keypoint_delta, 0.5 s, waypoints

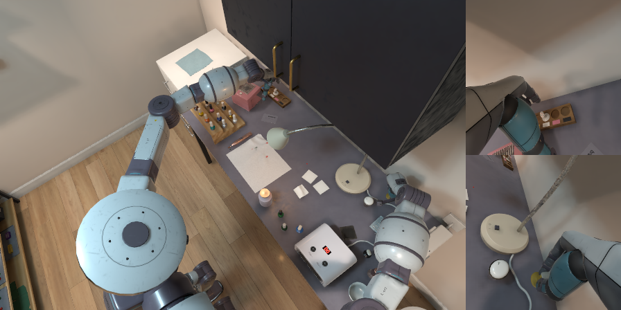R 488 1238 489, 16 99 -3, 12 1 99, 0, tips 21 44 153, 25 70 155, 9 55 78. L 23 1188 1102, 0 100 0, -60 0 -80, 85, tips 21 14 152, 21 -128 153, 9 -55 93. Base. Camera 1339, -13 85 51, 99 16 0

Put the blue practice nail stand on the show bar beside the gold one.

R479492468497501492502501500t502510497i502489496m500500500 L507505455505499505497499494t500494502i500502501m500500500 B500500500
